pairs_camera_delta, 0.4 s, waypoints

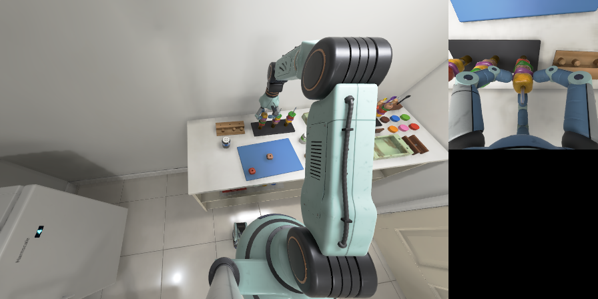R 214 -180 806, 0 49 87, -93 -33 18, 38, tips 0 -28 133, 24 13 133, -24 12 132. Base. Camera 731, 0 -49 -87

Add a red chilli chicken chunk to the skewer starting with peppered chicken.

position x=+0 y=-1 z=-2 grip=+7 thumb thumb_x=+0 thumb_y=-3 thumb_z=+0 index index_x=+3 index_y=+3 index_z=+0 middle middle_x=-3 middle_y=+3 middle_z=+0
